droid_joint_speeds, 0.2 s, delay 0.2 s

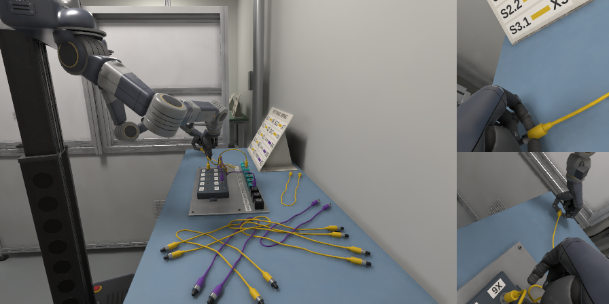R joints 38 58 -90 78 90 -57 -60, 481 -48 104, 6 4 -100, 1 100 4, 10, tips 15 29 124, 15 64 125, 7 43 74, -10 40 66, -21 39 60. L joints -7 19 32 79 3 -59 -22, 544 314 30, 0 1 -100, -99 -10 0, 2, tips 18 -34 106, 19 -58 108, 7 -45 63, -10 -42 56, -22 -41 51. Torso joints 726. Base. Camera 190 -1059 405, 34 90 -26, 93 -36 -1

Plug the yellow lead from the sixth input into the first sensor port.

[-0.08, 0.09, 0.07, 0.06, 0.00, -0.05, 0.15, 0.87, 0.000, 0.000, 0.000, 0.000, 0.000, 0.000, 0.000, 0.000, 0.000, 0.000, 0.000, 0.000, 0.000, 0.000, 0.000, -0.02, 0.00, 0.00, 0.22, 0.03, -0.18, 0.03, 1.00, 0.000, -0.020, -0.015, 0.004, 0.021, -0.016, 0.000, 0.000, 0.000, 0.000, 0.000, 0.000, 0.000, 0.000, 0.000, 0.000, 0.000, 0.000, 0.00]
